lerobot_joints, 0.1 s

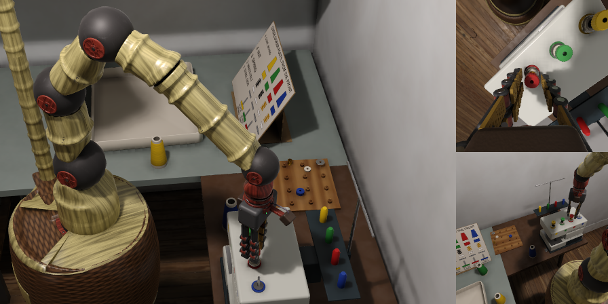R joints 48 -3 31 105 0 48 -167, 342 -340 276, -1 1 -100, 87 49 0, 32. Torso joints 253. Base. Camera -168 -1185 1521, 33 65 -69, 89 -46 0
{"j1.pos": 47.6, "j2.pos": -3.0, "j3.pos": 30.9, "j4.pos": 105.0, "j5.pos": 0.2, "j6.pos": 47.5, "j7.pos": -166.9, "grip.pos": 25, "t1.pos": 253.4, "forward.pos": 0.0, "left.pos": 0.0, "turn_left.pos": 0.0}

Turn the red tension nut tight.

{"j1.pos": 47.6, "j2.pos": -2.9, "j3.pos": 30.9, "j4.pos": 105.0, "j5.pos": 0.2, "j6.pos": 47.5, "j7.pos": -166.8, "grip.pos": 16, "t1.pos": 253.4, "forward.pos": 0.1, "left.pos": 0.0, "turn_left.pos": 0.0}
